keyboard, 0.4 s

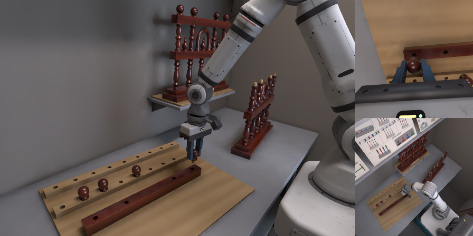R 80 395 686, 0 100 0, -74 0 -67, 30. Base. Camera 494, 2 36 93, 100 -6 0

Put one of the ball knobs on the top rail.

> a1 f18 s1 x30
